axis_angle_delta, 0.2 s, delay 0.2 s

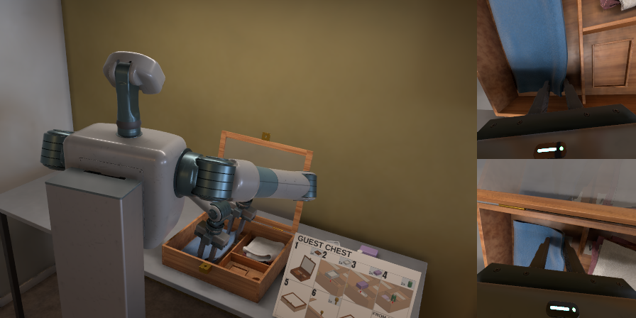R 635 -151 41, 4 22 -98, -19 -96 -22, 34. L 402 -103 41, 4 22 -98, -19 -96 -22, 34. Base. Camera -883 -567 1064, 89 24 -39, 29 -96 6

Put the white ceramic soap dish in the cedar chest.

right position: -0.1 -0.5 1.8; rotation: 0.17 0.13 -0.98 0.5
left position: 0.0 -0.4 1.7; rotation: 0.93 -0.28 -0.23 0.1
base: 0.0 0.0 0.0
